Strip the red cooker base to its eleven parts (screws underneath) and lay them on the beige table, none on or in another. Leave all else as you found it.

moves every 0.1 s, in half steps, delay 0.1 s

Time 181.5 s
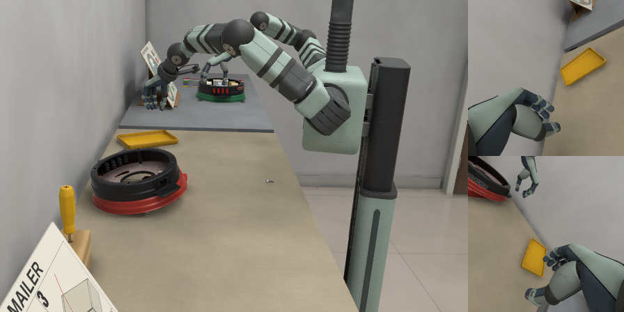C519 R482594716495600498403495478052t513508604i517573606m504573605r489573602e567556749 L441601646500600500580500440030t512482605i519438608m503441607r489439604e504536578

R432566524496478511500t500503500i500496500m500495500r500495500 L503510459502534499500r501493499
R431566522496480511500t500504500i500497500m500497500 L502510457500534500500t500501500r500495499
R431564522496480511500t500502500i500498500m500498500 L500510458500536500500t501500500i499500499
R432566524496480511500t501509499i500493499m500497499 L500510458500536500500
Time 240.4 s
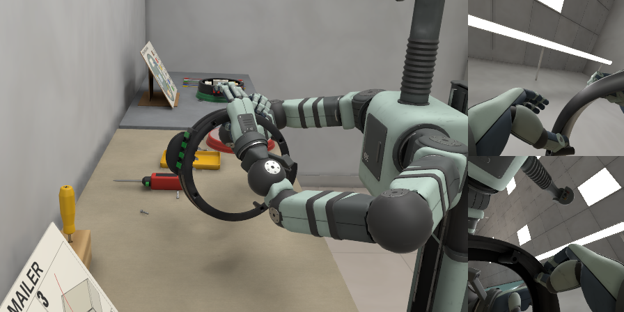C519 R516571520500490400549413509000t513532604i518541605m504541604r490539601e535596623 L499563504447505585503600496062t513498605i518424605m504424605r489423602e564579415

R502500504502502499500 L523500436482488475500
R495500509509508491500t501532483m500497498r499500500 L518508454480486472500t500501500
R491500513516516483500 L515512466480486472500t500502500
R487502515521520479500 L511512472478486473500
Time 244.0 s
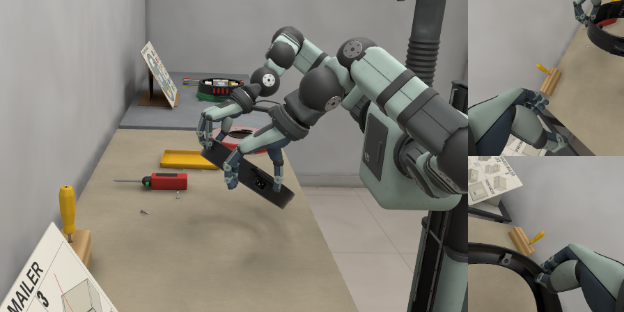C519 R488593529475596487413472459000t513532604i518542605m503541604r490538601e538541609 L513584455500600500598500479062t512498605i518424605m504424605r489423602e584554412

L502500504
hold
hold
hold
R493518503506512488500
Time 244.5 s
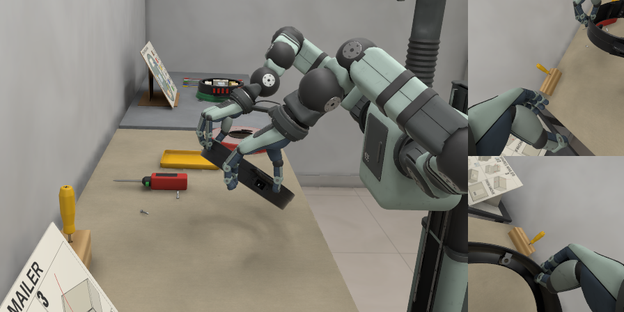C519 R488593529475596487413471459000t513532604i518542605m503541604r490538600e538541609 L512585455500600501598500479062t512498605i518424605m504424605r489423602e584554412

R485540505509522478500
R480552505511524472500
R478554504511524472500
R472556502510522475500
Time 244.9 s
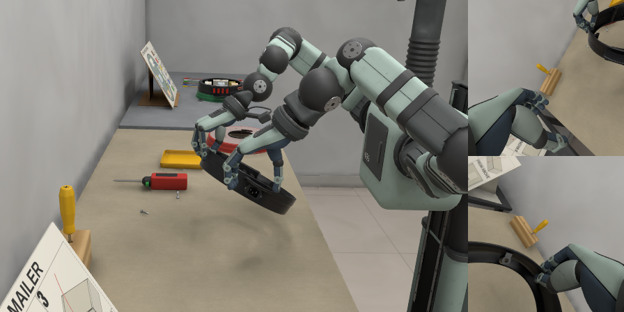C519 R486601529487599494406485469000t513532604i518542605m503541604r490538600e535542601 L512585455500600500598500479062t512498605i518424605m504424605r489423602e584554412

R469556499507516477500e474534450
R469548499505508482500
R468540498505504487500
R470534497504502489500
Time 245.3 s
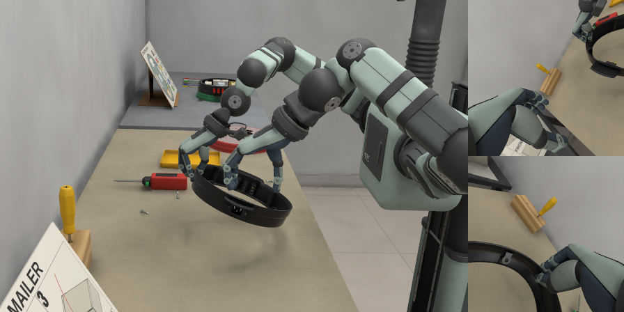C519 R479613529503600500402503481000t513532604i518542605m503541604r490538600e530547591 L512585455500600501598500479062t512498605i518424605m504424605r489423602e584554412

R471534496502500490500
R471538496500500491500
R476542496500500491500
R478542500502500490500
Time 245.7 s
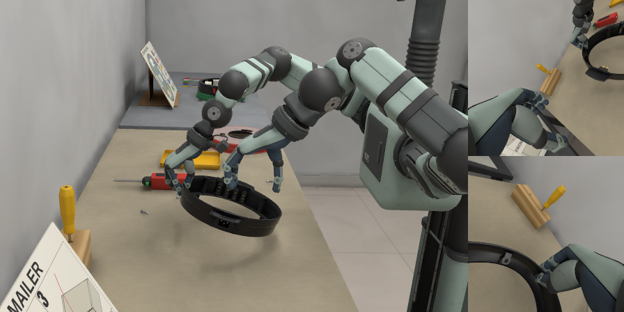C519 R472623528511599502402511482000t513532604i518542605m503541604r490538600e527555584 L513585455500600501598500479062t512498605i518424605m504424605r489423602e584554412

R479542499503500492500
R484540499502500495500t501531483r502494497
R488538499500500496500
R491534500
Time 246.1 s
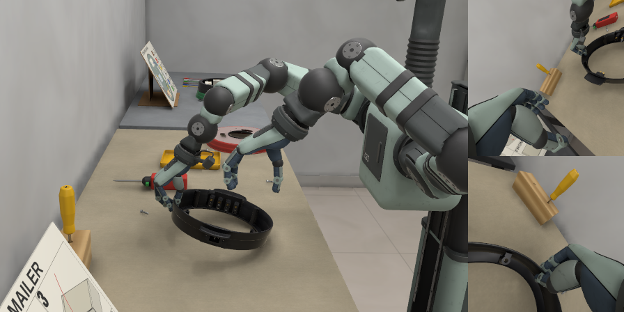C519 R467633527515599503403516482000t513532604i518542605m503541604r490537600e525561579 L512585455500600501598500479062t512498605i518424605m504424605r489423602e584554412

R494532501r501495497
R494532501
R494532501
R496528500m500498499r500496497
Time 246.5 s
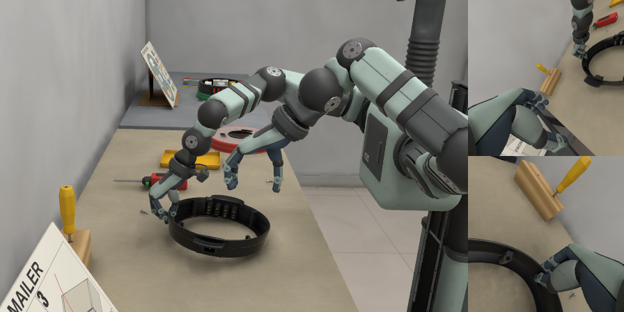C519 R465640527516599504403517482000t513532604i518541605m503541603r491537600e525565577 L512585455500600500598500479062t512498605i518424605m504424605r489423602e584554412

R496522502
R500512500
R501502502
hold
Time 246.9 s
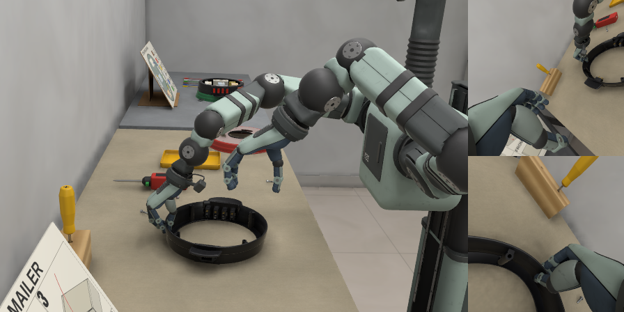C519 R464646526517599504403517482000t513532604i518541605m503541603r491538600e524568575 L512585455500600501598500479062t512498605i518424605m504424605r489423602e584554412

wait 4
R502496504
hold
hold
hold
R503498501500488500500
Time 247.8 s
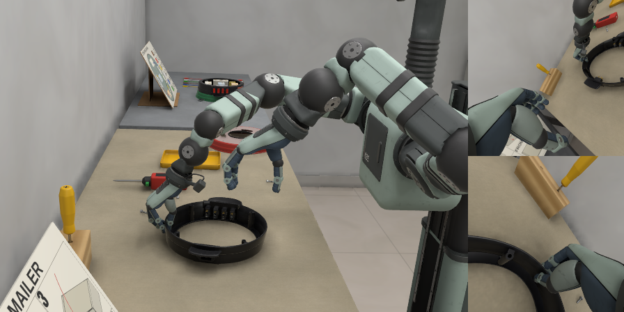C519 R464645527517599504403517482000t513532604i518542605m503541603r491538600e524568575 L512585455500600501598500479062t512498605i518424605m504424605r489423602e584554412

R504498498500478500500
R504496498500476500500e498506510
R503496501500476500500
R503498501499480498500i497478488r500498499
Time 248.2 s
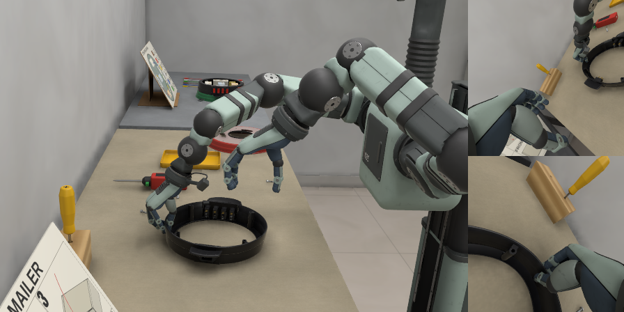C519 R464645526516599506407517468000t514532604i518543606m503541603r491536599e524568577 L512585455500600501598500479062t512498605i518424605m504424605r489423602e584553412

R503498501499484498500
R503496501
hold
R504498503500498500500
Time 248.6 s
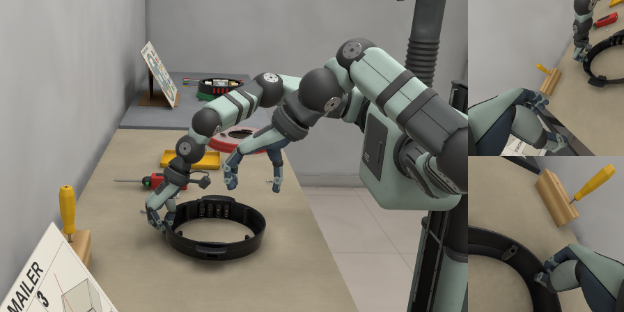C519 R464645526516598507410517459000t514532604i518543606m503541603r491536599e524568578 L512585455500600501598500479062t512498605i518424605m504424605r489423602e584553412

R504498503
hold
Lt501500500i500499500
Lt514494501i500492499m500496500r500499500
Lt538473495i502479494m500488500r500492499
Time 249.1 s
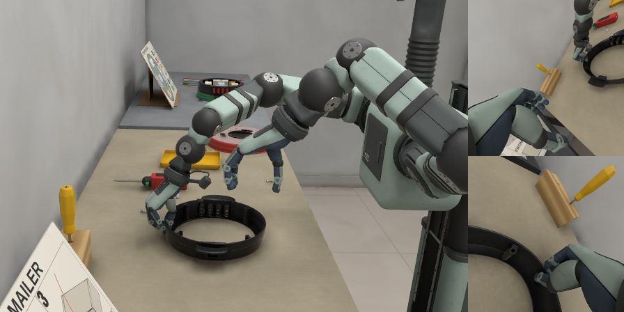C519 R464645526516598508411517459000t514532604i518543606m503541603r491536599e524568579 L512585455500600501598500479062t515497605i518422605m504423605r489423602e584553412

Lt547450481i503470488m500466495r498479496
Lt534435466i504467480m500458487r497463486
Lt501436461i503476482m500462481r497467485
Lt488457472i502486487m500479485r498480488
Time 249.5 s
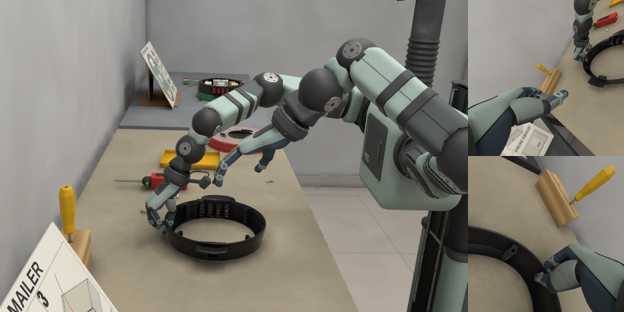C519 R464645526516598508411517459000t514532604i518543606m503541603r491536599e524568579 L512585455500600501598500479045t564446584i521390591m504386599r487395596e584553412

Lt485477484i500497497m500495495r499493493
Lt493495497i498505506m500507506r499498497
Lt496510507i493531521m499540518r500518510
Lt492524512i492559523m500575502r503559511
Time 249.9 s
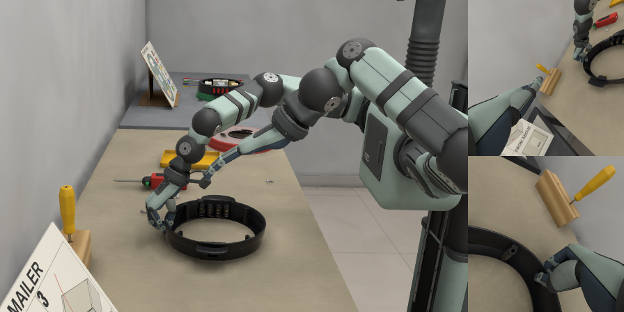C519 R464645526516598508411517459000t514532604i518543606m503541603r491536599e524568579 L512585455500600501598500479020t549414563i521384587m504379593r486382586e584553412

Rt499531483i497477488r500499499 Lt482535509i495567515m502579471r506581484
Lt473538498i499552502m502552461r505565462
Lt479528495r503530459
Li500510498m500503490
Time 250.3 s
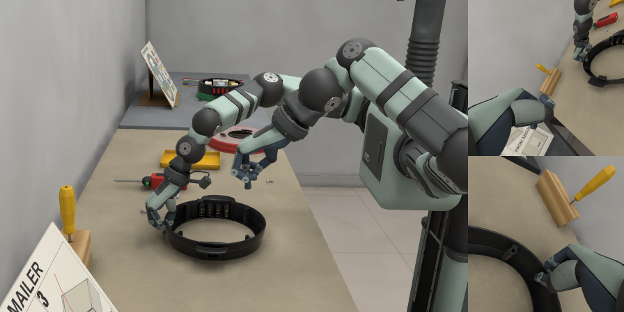C519 R464645526516598508411518459000t514533604i518543606m503541603r490537599e524568579 L512585455500600501598500479000t528450572i514453606m505462571r491465570e584553412

Lt494507498i500504499m500501495
Rt498524488i498482491r500499500 Lt497502499i500503499m500500495r500500497
Rt499508497i499494498m500499500r500499500 Lt498501499i500501500
Rt500499500i500501500m500501500r500501500 Lt499501499i500501500
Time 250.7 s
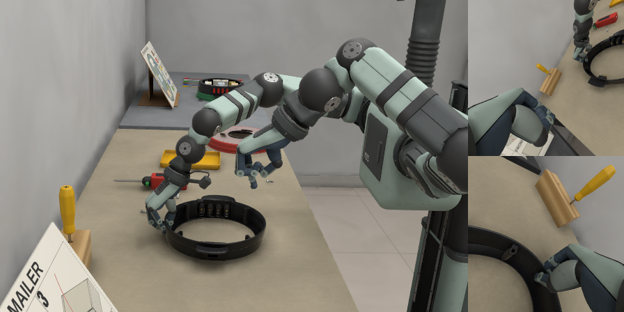C519 R464645526516598508411518459000t514532604i518543606m503541603r490537599e524568579 L512585455500600501598500479000t519461568i514460605m505464564r491466556e584553412

hold
Rm500501500r500502500
Rt500500499i500502500m500502500
Rt499499499i500504500m500504500r500503500
Rt499495499i500511499m500508500r499510501
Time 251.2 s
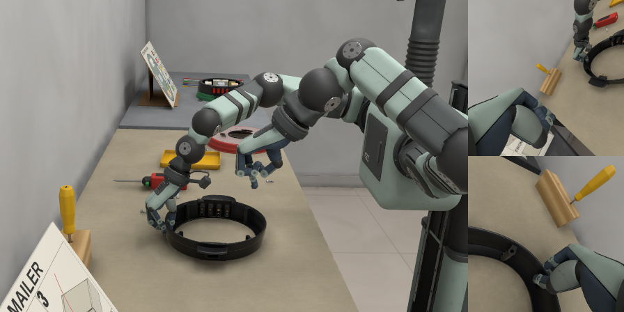C519 R464645526516598508411518459001t514529604i518543606m503543603r490538599e524568579 L512585455500600501598500479000t518462568i515460604m505463562r491466556e584553412

Rt499491500i500516498m500511501r499515502
Rt499488500i500520498m500513501r499517503
Rt499488501i500514500m500513502r500512502
Rt500489501i500509501m500513501r500513501
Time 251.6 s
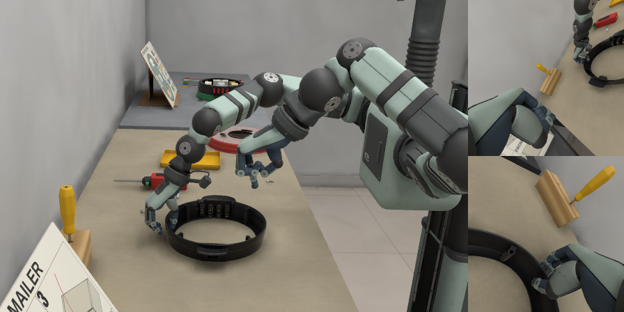C519 R464645526516598508411518459025t513520604i517560604m503555604r489554602e524568579 L513585455500600501598500479000t518462568i515460604m505463562r491466556e584553412

Rt500494501r500510500
Rt500498500
hold
hold
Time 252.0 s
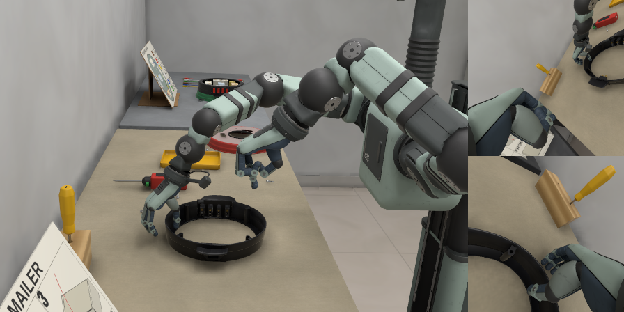C519 R464645526516598508411518459041t513512605i518565605m503565605r489565602e524568579 L512585455500600501598500479000t518462568i515460604m505463562r491466556e584553412

hold
Le504492503
hold
L504496503
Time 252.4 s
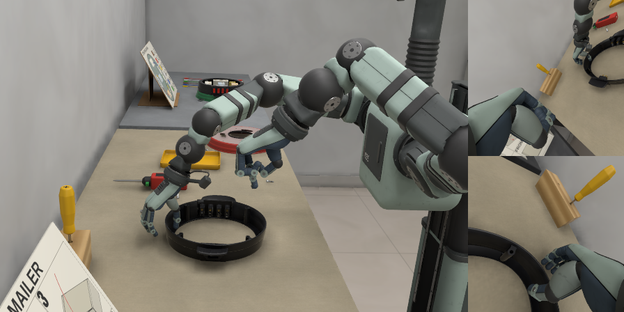C519 R464645526516598508411518459040t513513605i518566605m503566605r489566602e524568579 L512585455500600500598500479000t518462568i515460604m505463562r491466556e584553412

R501494502 Le504492503
R498474501
R497450499 L500500504498502501500
R503434507 L493512519495512498500e491486509
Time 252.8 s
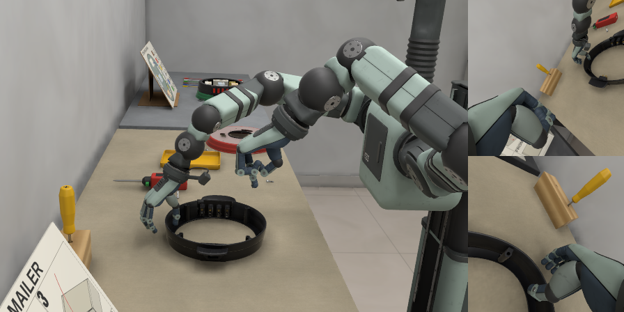C519 R463641526516598508411518459040t513513605i518566605m503566605r489566602e524567578 L512584455500600500598500479000t518462568i515460604m505463562r491466556e586552413

R515428517 L484526536492524493500e480474518
R529434533502496499500 L478532548489530492500e466474523
R541450545505488497500 L476534551489532492500
R537470540508480494500 L475536550489534492500
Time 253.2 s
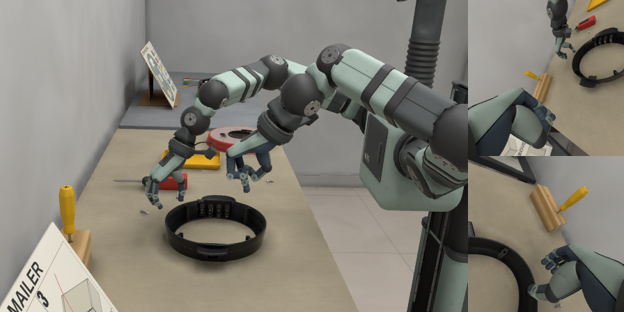C519 R467627530516598509412518456040t513513605i518566605m503566605r489566602e526558583 L509590463504600493592493461000t518462568i515460604m505463562r491466556e581547416

R526488527512472492500 L475536550490534494500
R519498517515468490500 L474536548492534493500
R516502515515468490500 L477534549491534491500
R514502515514470491500 L478534551489534492500
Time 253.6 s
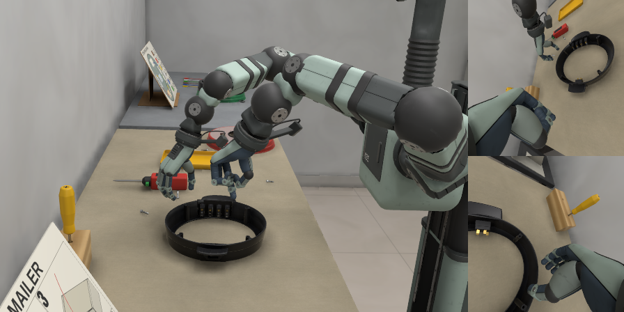C519 R473625537518595524426529439040t513513605i518566605m503566605r489566602e528552587 L502600474508598483576483437000t518462568i515460604m505463562r491466556e568543425

R517502516514470491500 L478534551490532494500
R518504518514468491500 L478534551490532494500
R517504516514468491500 L478536551489534492500
R516502515514468491500 L477536549489534492500
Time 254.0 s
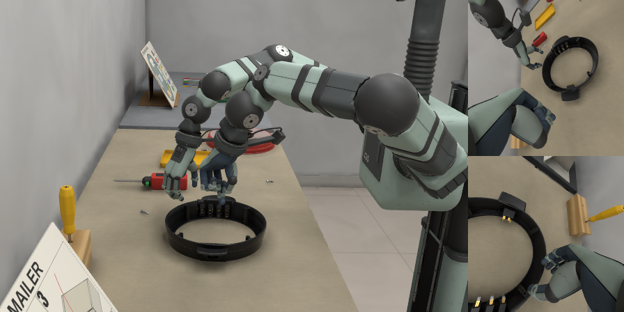C519 R476626540518592536443539428040t513513605i518566605m503566605r489566602e529551584 L497606483508596474559474424000t518462568i515460604m505463562r491466556e559541433

R516504515514468491500 L477536549489532492500
R516504515514470491500e500506476 L478534551490532494500
R517504516514470491500 L478534551490534494500
R518504516514468491500 L478534548491534491500
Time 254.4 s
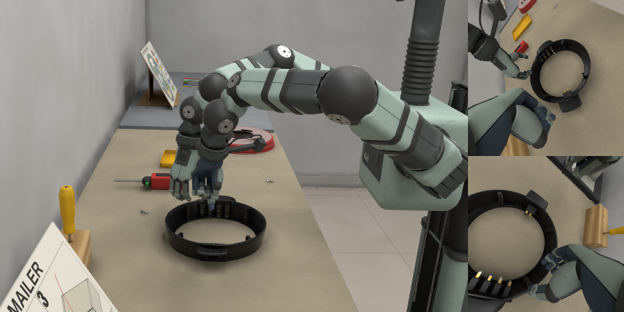C519 R479626543514586549464550421040t513513605i518566605m503566605r489566602e529550580 L491615494507593465536465414000t518462568i515460604m505463562r491466556e547541447

R518504516514468491500 L479536550491534491500
R518504516514470491500 L479536550490532494500
R517502516514470493500 L479534545490532494500
R516502515513474494500 L484526536493526494500
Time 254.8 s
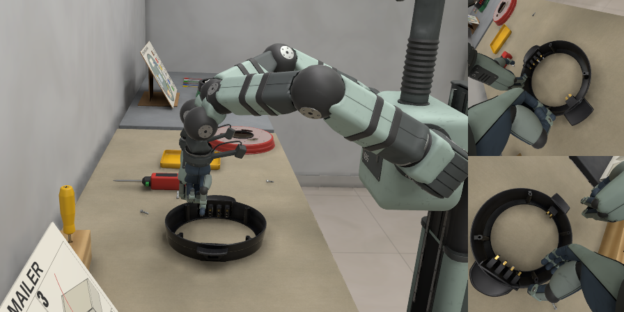C519 R482627547506580560487560421040t513513605i518566605m503566605r489566602e530549575 L486623504502590457511457411000t518462568i515460604m505463562r491466556e539544465

R513504509508480494500 L489518528494518496500
R509500505505488497500 L495510513
R505498502502496499500
hold
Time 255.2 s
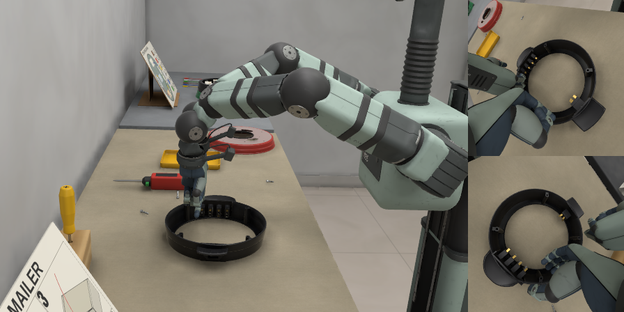C519 R483628549500577564500564423040t513513605i518566605m503566605r489566602e531548572 L483626509500588453499453412000t518462568i515460604m505463562r491466556e535547477

L504498500500500500500
hold
L503498501
R503500501
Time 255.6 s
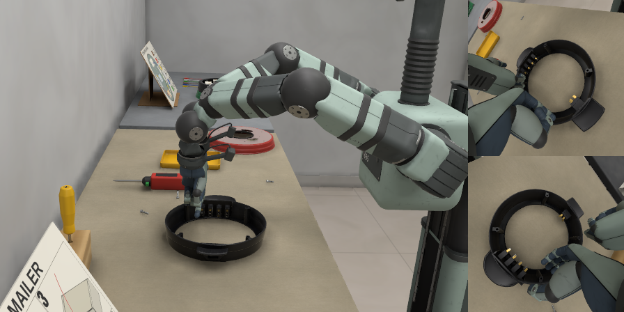C519 R483628549501577564499564423040t513513605i518566605m503566605r489566602e531548572 L483626509500588453499453412000t518462568i515460604m505463562r491466556e535547477

R504502498
hold
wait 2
Rt504502500i500503500
Rt525515498i501516499m500510502r500504501
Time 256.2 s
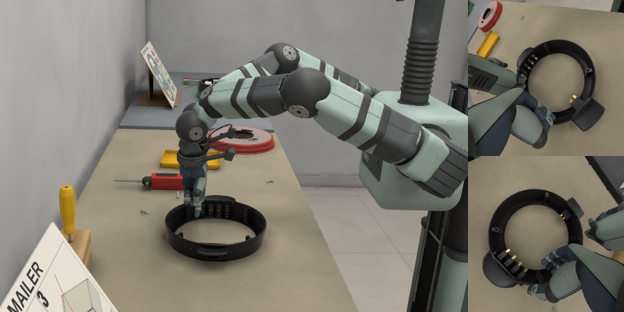C519 R484628548501577564499564423040t513513605i518566605m503566605r489566602e531548572 L483626509500588453499453412000t518462568i515460604m505463562r491466556e535547477

Rt542533488i503534492m500533500r499517501
Rt542550474i504547480m500551490r498536495
Rt519558463i504539478m501550480r497547483
Rt492550465m501533480r497538480
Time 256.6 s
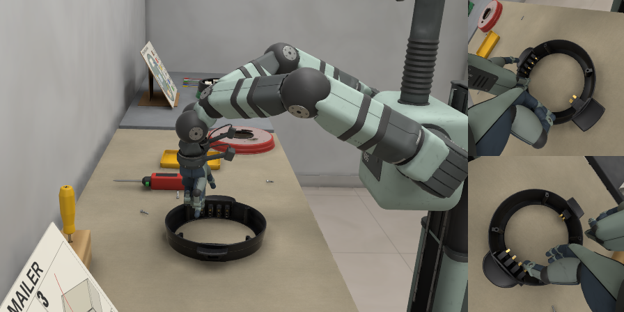C519 R484628548501577564499564423044t552539596i520596599m503595606r488582603e531548572 L483626509500588453499453412000t518462568i515460604m505463562r491466556e535547477

Rt485529480
Rt489510494i499500501m500504496
Rt498496504i494481516m499482513r500495505
Rt496483510i491454525m499442517r502461518
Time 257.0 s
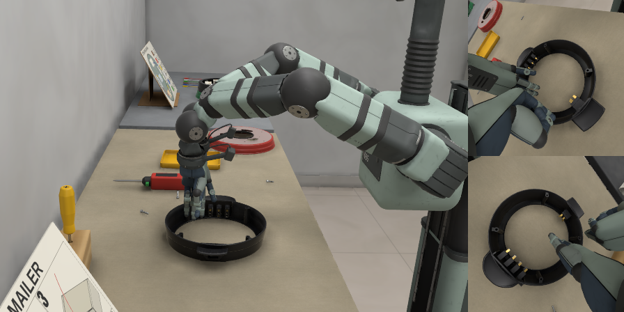C519 R484628548501577564499564423025t549586563i522619583m504628587r485619584e531548572 L483626509500588453499453412000t518462568i515460604m505463562r491466556e535547477

Rt488471510i494432520m501416491r505425502
Rt477463503i498439508m502430466r506423470
Rt476467495i500462498m503463459r504451458
Ri500484497
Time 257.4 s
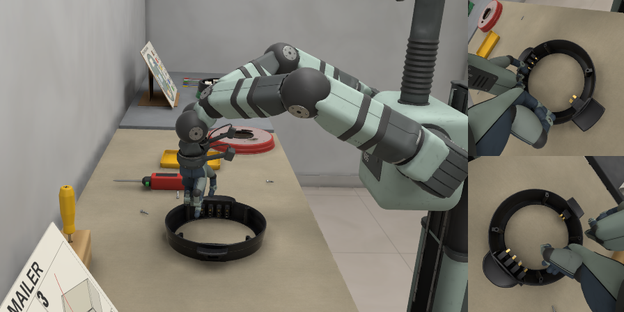C519 R484628548501577564499564423000t533556573i514551607m504541578r490539579e531548572 L483626509500588453499453412000t518462568i515460604m505463562r491466556e535547477

Rt489487498i500499500
Rt495495499i500501500m500499497r500499494
R503512501t499498499i500498500r500500496 L503512501
R505536502t499498498i500496499 L503538501e486532498
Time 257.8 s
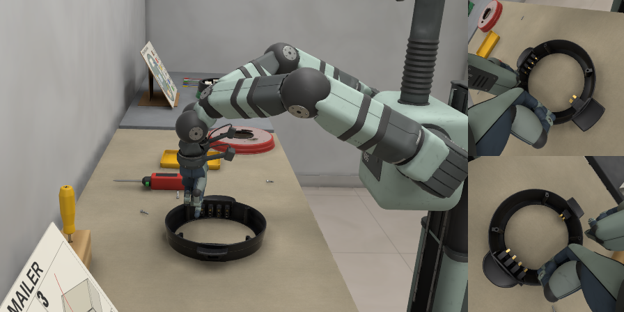C519 R484628548501577564499564423000t519539569i514544606m505537563r492534559e531548572 L483626509500588453499453412000t518462568i515460604m505463562r491466556e535547477

R506556504500498500500 L503558501
R504566505 L503566501500498500500
R504560509t499500500 L505556496
R505544520 L505532482
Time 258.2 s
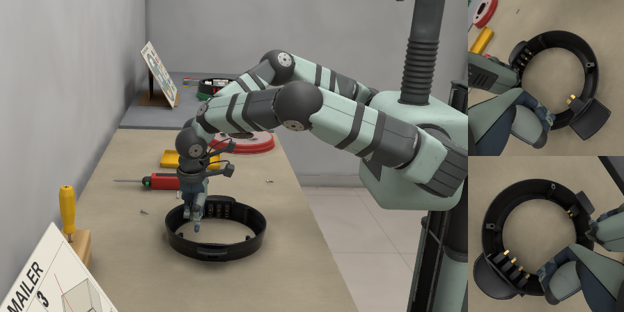C519 R484641549500576564500564424000t518537567i514541605m505537562r492534556e528555573 L484639509501588453500453412000t518462568i515460604m505463562r491466556e532556476

R506524526 L505510478
R505508524
R502500523
R501498526
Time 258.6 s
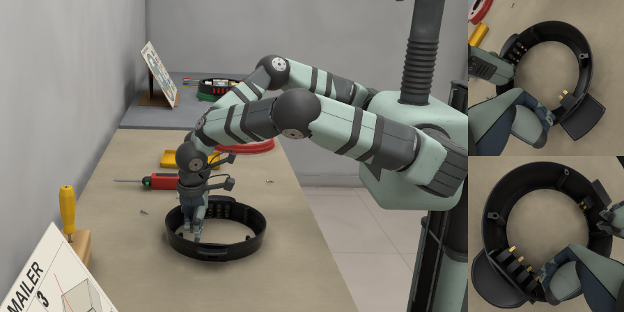C519 R485646553500577564500564423000t518537568i514541605m505537562r492534556e527556577 L484642506500588453500453412000t518462568i515460604m505463562r491466556e532556473

R500500529
R500502533i500497499e496508520
R502502528
R503498521i500499500
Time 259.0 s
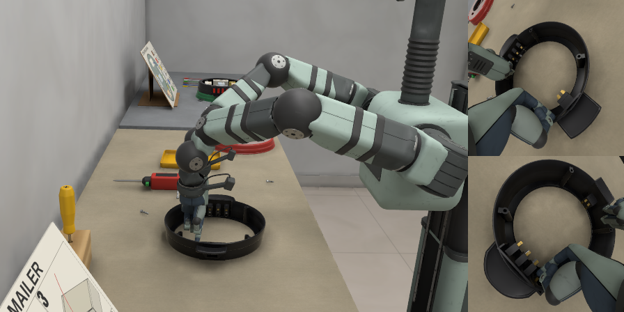C519 R484646559500577564500564423000t518537568i514541605m505537562r492534556e527556581 L484642506500588453500453412000t518462568i514459605m505463562r491466556e532556474

R502496514
hold
hold
hold
